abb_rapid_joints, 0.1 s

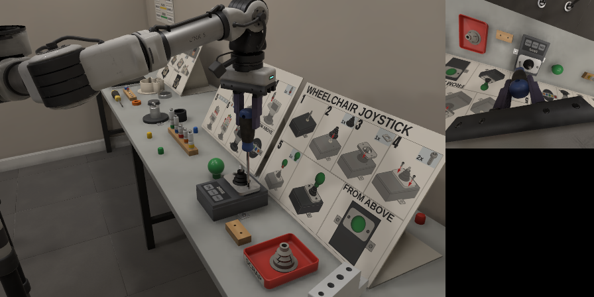R joints 86 99 -81 88 99 -99 -17, 653 -367 231, 0 1 -100, -34 94 1, 31. Torso joints 653. Base. Camera 172 -988 541, 50 75 -43, 82 -57 -4
MoveAbsJ [86.3,98.7,-81.3,88.0,99.0,-99.1,-16.8], vmax, fine, tool0;
g_MoveTo 31.0;
Set_torso [653.2];
Set_base [0.0,0.0,0.0];

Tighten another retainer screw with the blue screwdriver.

MoveAbsJ [86.6,99.8,-82.5,88.1,100.1,-97.7,-2.8], vmax, fine, tool0;
g_MoveTo 22.4;
Set_torso [651.9];
Set_base [0.1,0.0,0.0];
